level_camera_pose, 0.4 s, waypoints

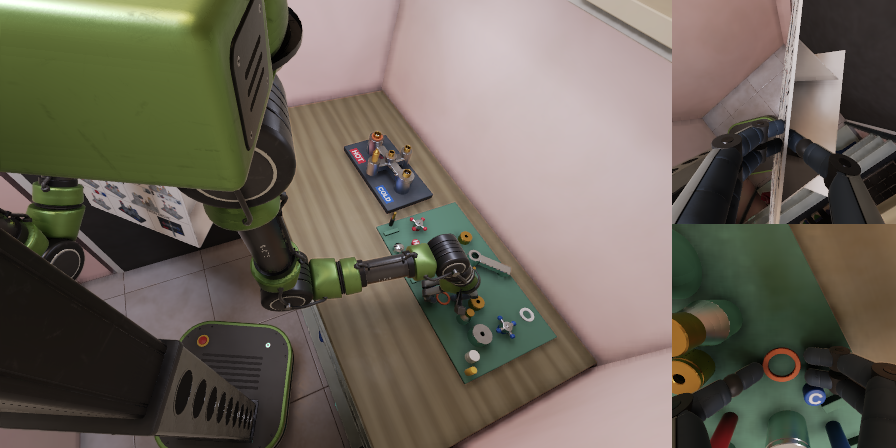R 355 811 324, 0 100 0, -100 0 9, 38, tips 0 -28 129, 12 27 131, -12 27 130. L -517 599 605, -29 96 -2, 37 13 92, 0, tips 0 7 145, 12 -6 145, -12 -7 146. Base. Camera 1671, 7 82 56, 100 -8 0
R589703331500600500400500509038t500500500i500500500m500500500 L371650401471596498537513592000t500500500i500500500m500500500 B500500500

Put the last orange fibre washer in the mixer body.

R589703331500600501400500509033t500504500i500496499m500496500 L371649401471596498537513592000t500475485i500524485m500522488
